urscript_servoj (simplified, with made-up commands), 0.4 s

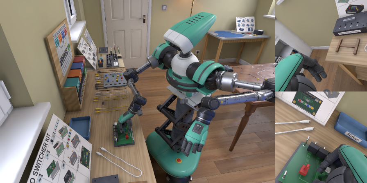R joints 74 13 -79 92 30 -90 98, 538 60 39, 0 17 -99, 93 -36 -6, 4, tips 15 32 124, 17 58 126, 7 45 63, -10 43 56, -22 42 51. L joints 68 112 -54 131 72 -61 54, 420 430 203, 1 0 -100, -92 -39 -1, 22, tips 15 -28 124, 24 -65 125, 7 -65 125, -10 -40 66, -21 -39 59. Torso joints 189. Base. Camera 855 729 805, -43 -72 -54, -86 51 1
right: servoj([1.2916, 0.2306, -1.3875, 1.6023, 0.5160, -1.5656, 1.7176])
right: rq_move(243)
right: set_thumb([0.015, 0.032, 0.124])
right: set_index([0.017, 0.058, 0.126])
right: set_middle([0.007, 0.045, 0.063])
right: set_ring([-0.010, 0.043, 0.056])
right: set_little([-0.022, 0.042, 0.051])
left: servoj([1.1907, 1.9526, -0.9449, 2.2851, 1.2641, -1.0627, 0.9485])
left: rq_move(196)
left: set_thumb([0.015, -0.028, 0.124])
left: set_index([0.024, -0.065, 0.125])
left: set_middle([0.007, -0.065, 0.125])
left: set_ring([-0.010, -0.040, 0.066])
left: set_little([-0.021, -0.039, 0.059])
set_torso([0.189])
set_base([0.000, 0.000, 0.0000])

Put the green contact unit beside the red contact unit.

right: servoj([1.2818, 0.2285, -1.3949, 1.5911, 0.5079, -1.5539, 1.7194])
right: rq_move(255)
right: set_thumb([0.019, 0.057, 0.114])
right: set_index([0.020, 0.034, 0.115])
right: set_ring([-0.011, 0.043, 0.055])
left: servoj([1.1905, 1.9505, -0.9434, 2.2832, 1.2647, -1.0644, 0.9476])
left: rq_move(197)
set_base([0.000, 0.000, 0.0001])
